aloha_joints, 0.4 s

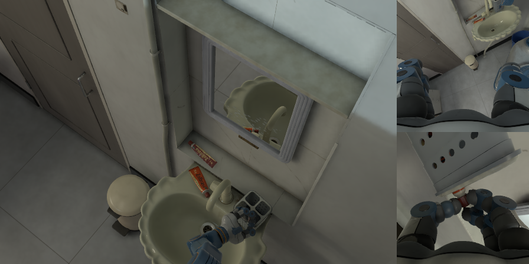R joints 47 29 7 125 26 -71 -81, 388 -593 133, 41 -88 -26, 83 23 51, 3, tips 0 -14 108, 15 14 112, -15 9 109. L joints -4 -45 -14 108 19 81 4, 205 261 518, 59 -61 -53, -81 -45 -38, 115, tips 0 72 116, 15 -71 117, -15 -71 117. Torso joints 177. Camera -94 -376 1851, 44 -4 -90, -14 -99 -2
[-0.071, -0.786, -0.242, 1.887, 0.335, 1.415, 0.072, 1.00, 0.000, 0.072, 0.116, 0.015, -0.071, 0.117, -0.015, -0.071, 0.117, 0.824, 0.511, 0.118, 2.185, 0.453, -1.243, -1.408, 0.02, 0.000, -0.014, 0.108, 0.015, 0.014, 0.112, -0.015, 0.009, 0.109, 0.177]

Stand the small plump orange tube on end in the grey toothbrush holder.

[-0.071, -0.787, -0.243, 1.886, 0.335, 1.416, 0.072, 1.00, 0.000, 0.072, 0.116, 0.015, -0.071, 0.117, -0.015, -0.071, 0.117, 0.817, 0.483, 0.120, 2.206, 0.464, -1.239, -1.414, 0.08, 0.000, -0.017, 0.108, 0.016, 0.018, 0.111, -0.015, 0.013, 0.108, 0.177]
